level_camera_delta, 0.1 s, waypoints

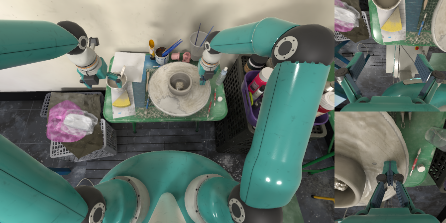R 162 653 425, 0 100 0, 100 0 2, 0. L -225 522 323, 0 100 7, 100 0 2, 96. Camera 736, 0 92 39, 100 0 0

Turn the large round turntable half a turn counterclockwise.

R501499500500500500500 L500500501500500500501
